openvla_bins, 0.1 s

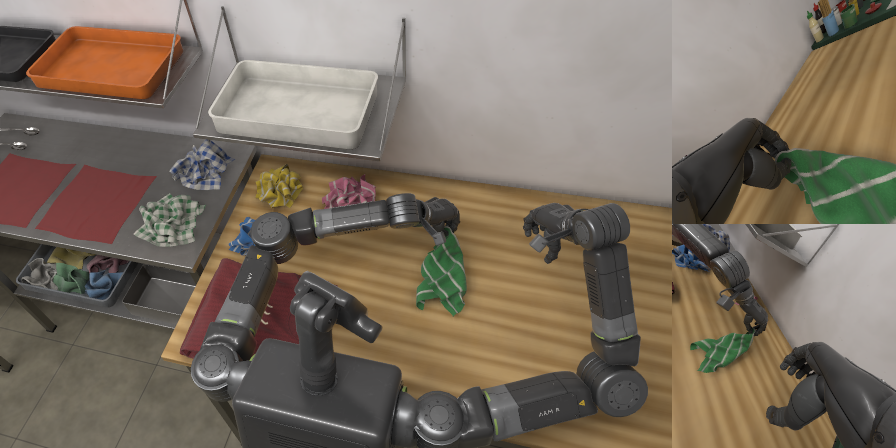R 428 42 1202, 9 58 81, -29 -76 58, 57, tips 15 11 124, 21 83 125, 4 83 125, -13 84 122, -28 85 110. L 285 23 1484, 22 54 81, -78 60 -19, 0, tips 15 -46 121, 21 -59 125, 4 -57 124, -12 -55 122, -28 -56 109. Base. Camera 1293, -10 -62 -78

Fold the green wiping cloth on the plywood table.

128 128 128 128 128 128 153 128 128 128 128 128 128 128 128 128 128 128 128 128 128 128 131 125 139 130 128 127 0 128 128 128 128 128 128 128 128 128 128 128 128 128 128 128 128 128 128
